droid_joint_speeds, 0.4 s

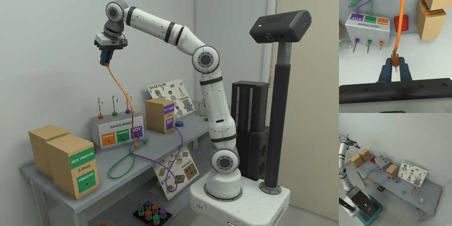R joints 56 6 61 -17 84 29, 289 -456 1309, 2 -55 -84, 100 4 0, 15. Torso joints 350. Base. Camera 823 435 1370, -69 -67 -29, -69 73 -4

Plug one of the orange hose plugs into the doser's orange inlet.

[-0.18, 0.52, -0.46, -0.24, 0.33, 0.78, 1.00, 0.000, 0.000, 0.000, 0.000]
